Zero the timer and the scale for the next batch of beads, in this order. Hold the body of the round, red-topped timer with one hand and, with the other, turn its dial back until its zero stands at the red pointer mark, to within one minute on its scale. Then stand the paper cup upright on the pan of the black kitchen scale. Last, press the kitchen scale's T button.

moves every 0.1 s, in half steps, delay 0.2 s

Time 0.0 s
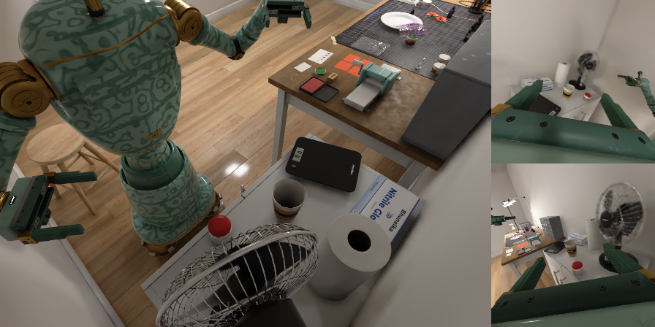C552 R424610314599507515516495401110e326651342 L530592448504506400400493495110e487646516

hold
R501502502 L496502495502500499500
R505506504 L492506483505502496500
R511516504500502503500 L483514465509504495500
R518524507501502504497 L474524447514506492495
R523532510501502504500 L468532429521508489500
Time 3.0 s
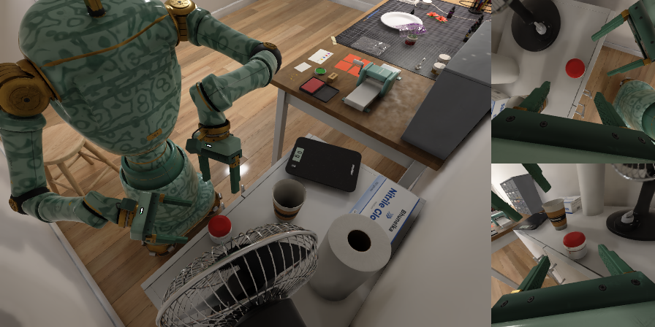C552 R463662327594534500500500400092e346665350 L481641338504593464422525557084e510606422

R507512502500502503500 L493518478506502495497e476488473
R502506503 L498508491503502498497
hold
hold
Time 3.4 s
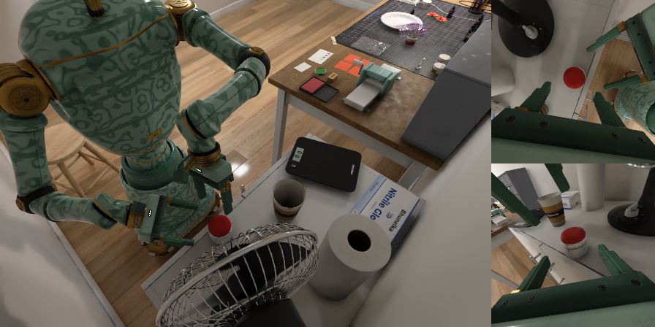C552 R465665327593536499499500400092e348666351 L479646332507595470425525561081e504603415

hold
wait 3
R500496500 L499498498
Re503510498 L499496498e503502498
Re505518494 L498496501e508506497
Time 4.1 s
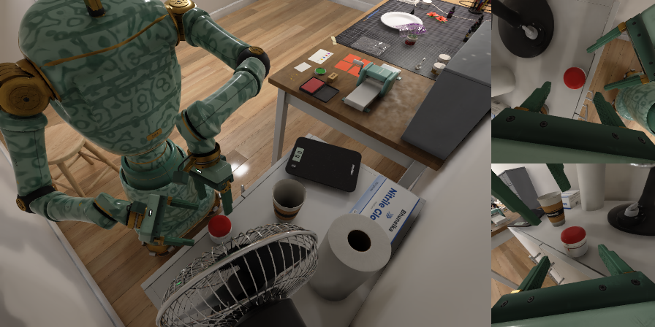C552 R465665327593536499499500400092e348666351 L479646332507595470425525561081e504604415

Re504524489 Le511510494
R500496500e506528485 L500496500e512510493
Re507532482 Le513514490
Re509534478 Le513514490
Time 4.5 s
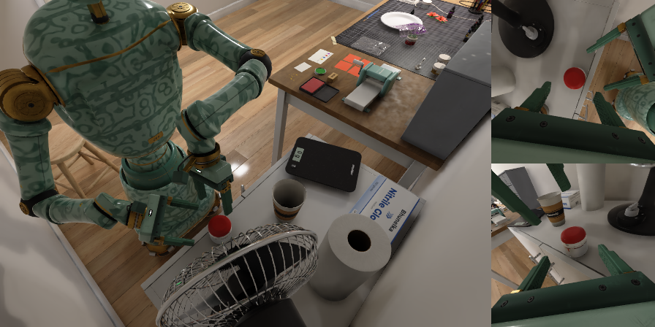C552 R465665327593536499499500400092e349671349 L479646332507595470425525561081e506605413

Re510534477 Le513514490
R500498500e510534477 Le513516490
Re511532479 L500498500e511514489
Re510528480 Le510514490
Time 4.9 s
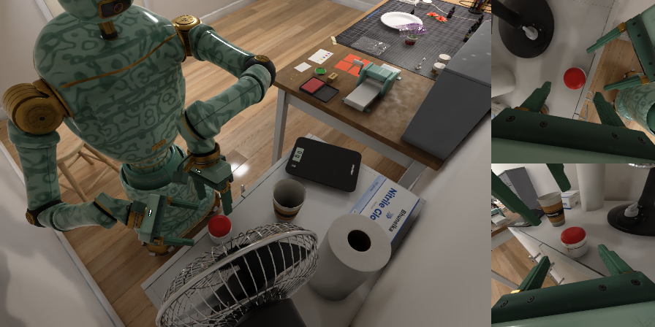C552 R465665327593536499499500400092e351679344 L479646332507595469425525561081e509609411

R498500501e508524484 Le507512492
R498500501e506518488 L498500501e506508495
Re504510492 Le505506496
L500500500
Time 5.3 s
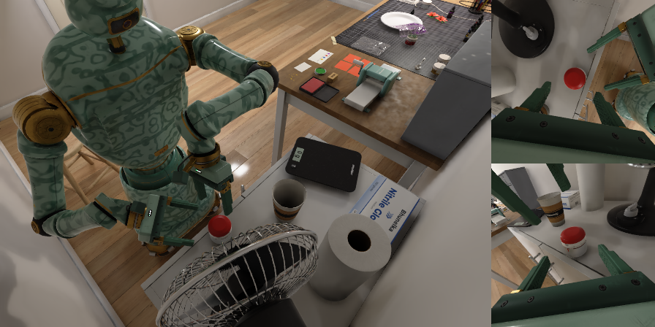C552 R464665327593536499499500400092e353684341 L479646332507595470425525561081e511612409

hold
hold
hold
hold
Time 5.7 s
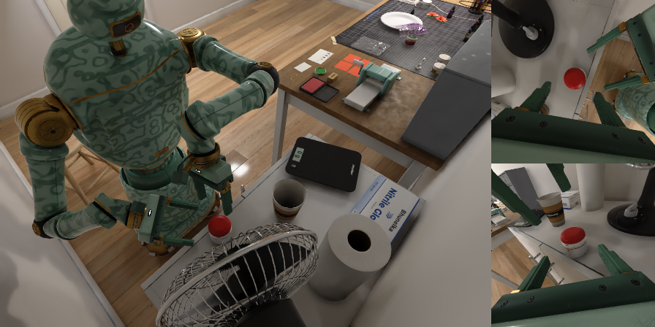C552 R464665327593536499499500400092e353684340 L479646332507595470425525561081e511612409

R503504500 L499504498504500502500
R507508500 L501510494507500502500
R514514499 L503520490512500503500
R523518500 L503528488521500504500
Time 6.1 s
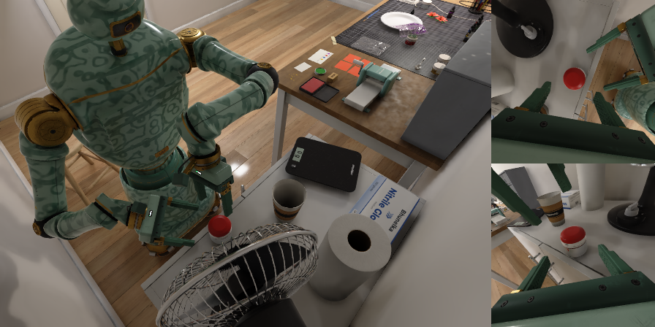C552 R466667327593536499499500400092e354684341 L479648331506596473425522562081e510612408

R530522497 L502536486526500505500
R534524499 L502542486528500506500
R537520499 L503544490522500506500
R540516499 L502542496516500505500
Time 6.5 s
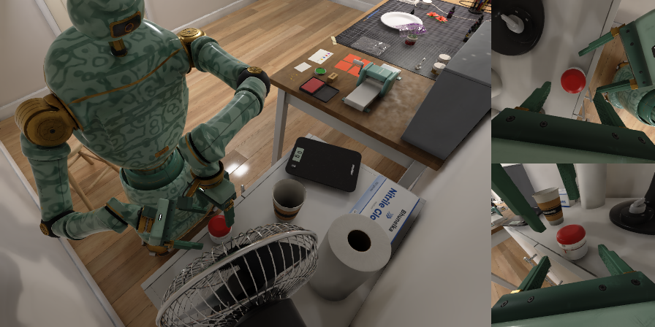C552 R472671326593536499499500400092e359686342 L480655328502600491424508565081e501611401

R538512501 L500540500511500501500
R531508501 L497534500506500501500
R521504501 L500522500
R514502502 L500512500
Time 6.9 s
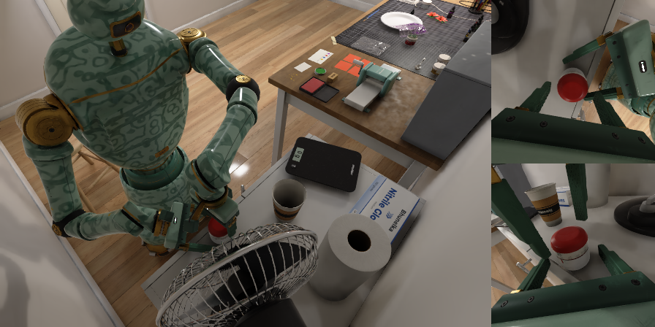C552 R480674326593536499499500400092e366687342 L480664327499600500424499565081e496615398

hold
R500500500 L498500501
R500500500
R500500500500500500462 L498498501500500500476
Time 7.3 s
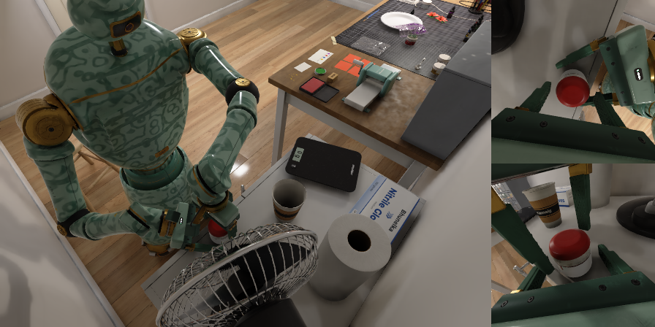C552 R482675326593536499499500400092e368688342 L480665327500600500424500565081e497616398

hold
hold
hold
L498500501500500500495
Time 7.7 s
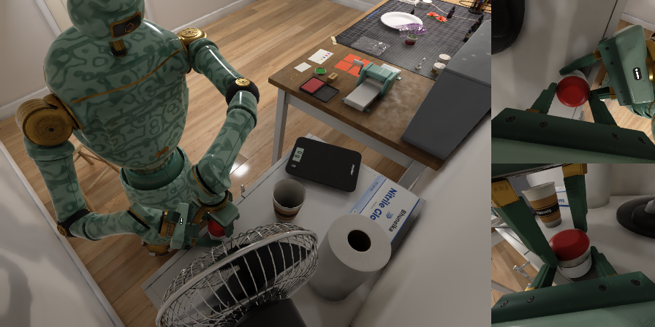C552 R482675326593536499499500400061e368688342 L480665327500600500424500565061e497616398

hold
R498498501498500501490
hold
hold
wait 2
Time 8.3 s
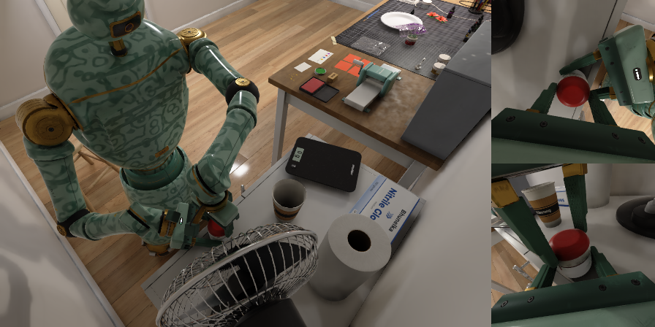C552 R482675326593536499499500400061e368687342 L480665327500600500424500565061e497616398

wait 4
R498496501 L500500500500482500500
L500500500500460500500
L501500502500438500500
L501500502499422498500
L500500500500414497500e495518496
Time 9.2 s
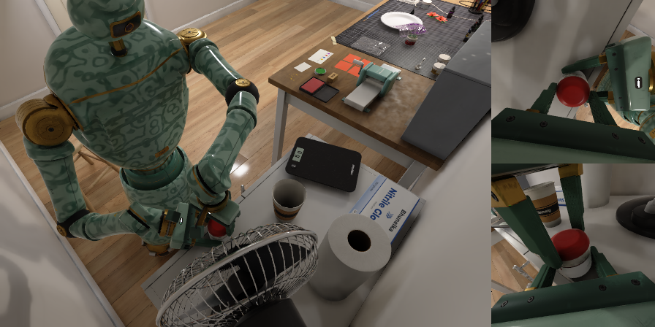C552 R482675326593537499499500400061e368687342 L480665327499600500409499542061e497616398

R498498501 L500500500502408499500
L500502500499408498500
L501500502499410498500e503502500
R500498503500500500500 L501500502500410497500
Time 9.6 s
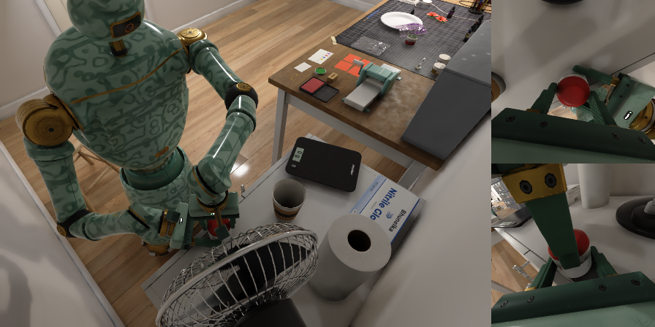C552 R482675326593536499499500400061e368688342 L480665327499600500403499477061e496620397

L500500500500412497500e499496498
L498500501502420499500
L498500501502434499500e498494501
L498500501500450497500
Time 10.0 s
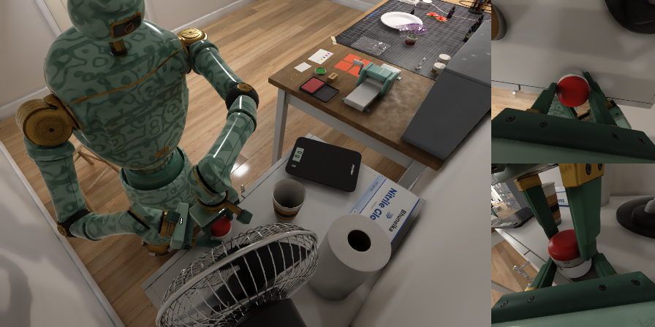C552 R482675326593536499499501400061e368688342 L480665327499600500441499419061e496619397

L500500503500464497500
L501500502500476500500
L500500500500482500500
L498500501502484499500
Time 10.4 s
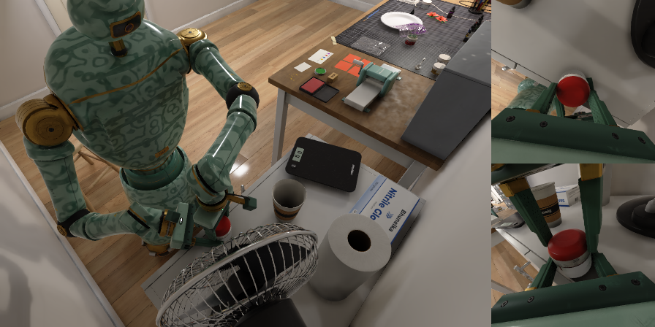C552 R482675326593536499499501400061e368688342 L480665327499600499464499407061e497619398

L498500501502484499500
L498500501502486499500
L500500500502486499500
L498500501502486499500
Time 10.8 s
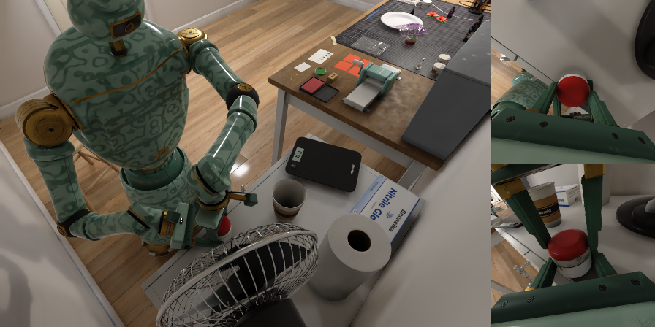C552 R482675326593536499499501400061e368688342 L480665327499600500475499403061e496620398

L500500503500486500500
L498498501500490500500
R500498500500502500500 L500498500500504500500
hold
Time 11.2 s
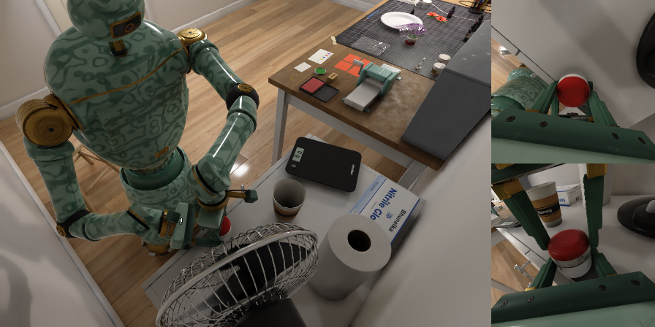C552 R482675326593536500500500400061e368687342 L480665327499600500481500402061e497620398

L498500501
hold
hold
R498498501500500500523 L498498501500500500517
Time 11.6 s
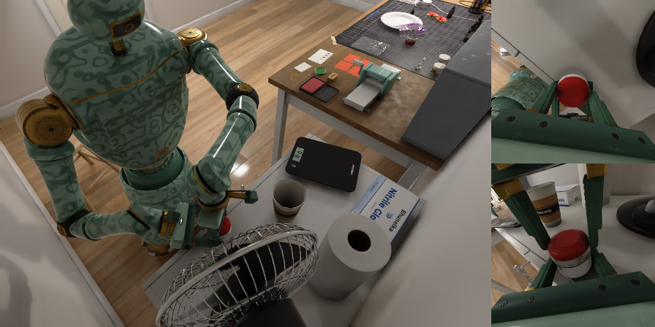C552 R482675326593536499499501400061e368688342 L480665327500600500478500402061e496620398

hold
hold
R500500500
R496498501 L500496500
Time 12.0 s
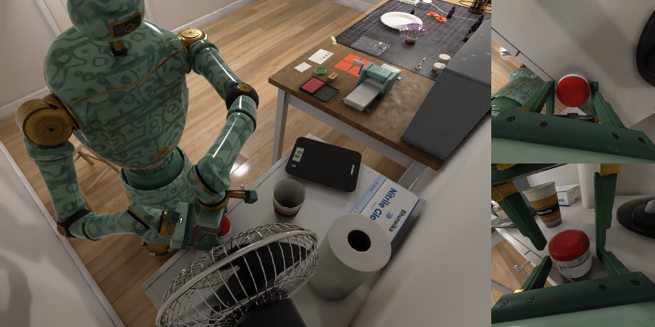C552 R482675326593536499499501400084e368688342 L480665327499600500478500402078e496620398

R488496501 L500488500
R478490501 L498474501499502498500
R467482500 L500462503498504497500
R460470501501498502500 L508452507496508495500
R458456502501496504500 L515448513494514492500
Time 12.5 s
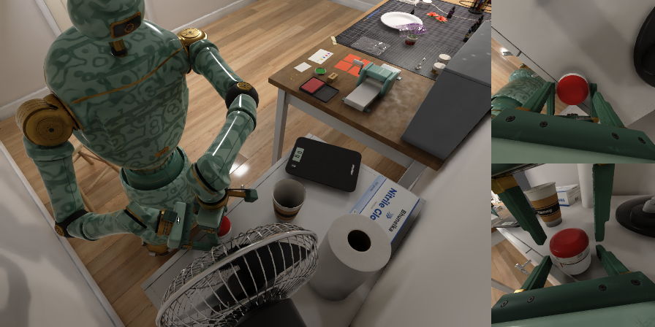C552 R478673326593536499499501400084e364687341 L480662327500600499477499403078e497616398

R463438501500494507504 L525450519490520487503
R468424502499492511500 L532458526489522483500
R472420504499492511500 L539466531488526481508
R474428505499492511500 L541470534487526483500
